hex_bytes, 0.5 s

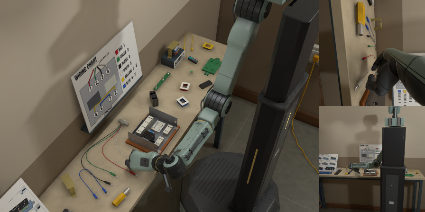R -76 1442 1037, -5 71 70, -100 -9 2, 6, tips 23 38 129, 24 74 131, 8 53 89, -13 48 79. Base. Camera 1472, 0 73 69, 100 0 0

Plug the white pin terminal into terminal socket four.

7C58147B881E879751F8D8018187F380D7DE7F4800800800800800800800800800
